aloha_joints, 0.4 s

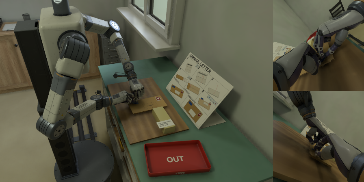R joints -30 15 -39 109 76 42 -78, 354 -70 48, 73 1 -68, 68 1 73, 4, tips 15 39 124, 25 58 127, 7 58 125, -10 42 56, -21 41 51. L joints 65 28 -115 97 -49 2 107, 391 -68 38, 3 -37 -93, -8 92 -37, 0, tips 21 -44 80, 17 -48 125, 7 -44 74, -10 -40 66, -23 -38 59. Torso joints 791. Base. Camera 58 -1005 854, 27 76 -60, 95 -32 2
[1.126, 0.490, -2.004, 1.701, -0.857, 0.032, 1.864, 0.00, 0.021, -0.044, 0.080, 0.017, -0.048, 0.125, 0.007, -0.044, 0.074, -0.010, -0.040, 0.066, -0.023, -0.038, 0.059, -0.523, 0.256, -0.683, 1.901, 1.329, 0.727, -1.353, 0.05, 0.015, 0.039, 0.124, 0.025, 0.058, 0.127, 0.007, 0.058, 0.125, -0.010, 0.042, 0.056, -0.021, 0.041, 0.051, 0.791, 0.000, 0.000, 0.000]

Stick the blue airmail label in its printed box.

[1.120, 0.486, -2.005, 1.691, -0.859, 0.034, 1.861, 0.00, 0.021, -0.044, 0.080, 0.017, -0.048, 0.125, 0.007, -0.044, 0.074, -0.010, -0.040, 0.066, -0.023, -0.038, 0.059, -0.529, 0.258, -0.679, 1.909, 1.344, 0.713, -1.367, 0.04, 0.015, 0.038, 0.124, 0.025, 0.058, 0.127, 0.007, 0.058, 0.125, -0.010, 0.042, 0.056, -0.021, 0.041, 0.051, 0.791, 0.000, 0.000, 0.000]
